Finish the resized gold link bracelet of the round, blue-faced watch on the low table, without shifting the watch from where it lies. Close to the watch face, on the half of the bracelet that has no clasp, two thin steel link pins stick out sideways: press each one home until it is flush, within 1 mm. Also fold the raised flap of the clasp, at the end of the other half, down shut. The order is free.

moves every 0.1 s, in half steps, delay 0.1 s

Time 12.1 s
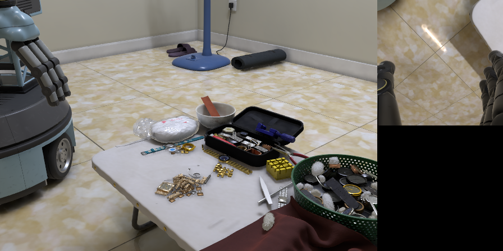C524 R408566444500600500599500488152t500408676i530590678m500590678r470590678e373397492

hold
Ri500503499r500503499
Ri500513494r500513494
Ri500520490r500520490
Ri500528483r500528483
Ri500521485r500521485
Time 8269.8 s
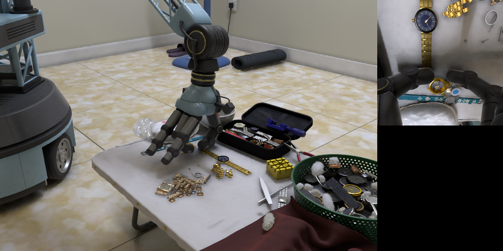C524 R503617470490599491425486435017t500479657i530622659m500520660r470623659e436484539

hold
R498496498t500499502
R500486498
R509470492
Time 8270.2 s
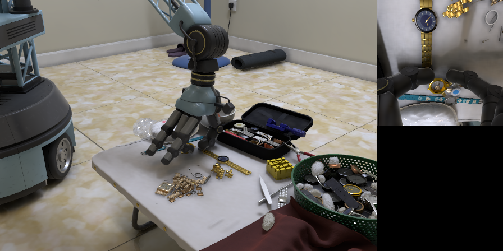C524 R503617470490599491425486435017t500479657i530622659m500520660r470623659e436483539

R523454490
R548454483503500495500t500500499
R570462485509500492500
R585480489510500490500
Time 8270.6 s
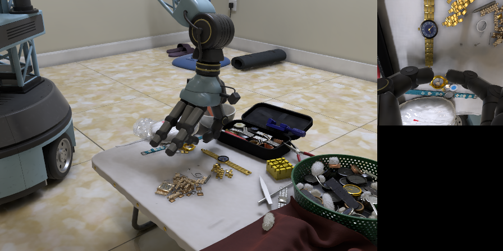C524 R510608467492599492425488435018t500478658i530622659m500520660r470623659e436483533

R591490498510500488500
R587502511508500488500
R579506520508500490500
R555512523505500493500
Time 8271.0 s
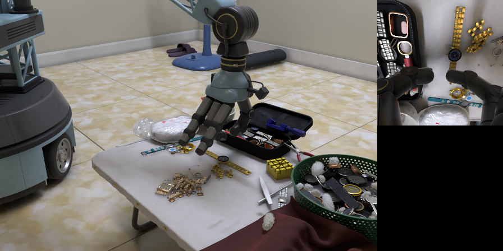C524 R526606467497600498424496435018t500478658i530622659m500520660r470623659e437491525

R528516509
R511518504
R504518499
R500512500
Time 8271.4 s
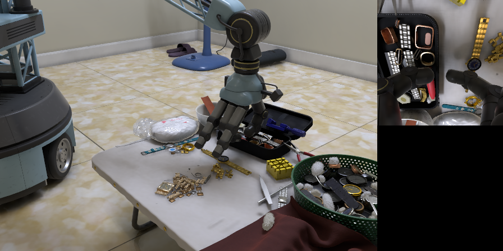C524 R534610470499600500424499435018t500478658i530622659m500520660r470623659e438500521

hold
hold
hold
Re501502504
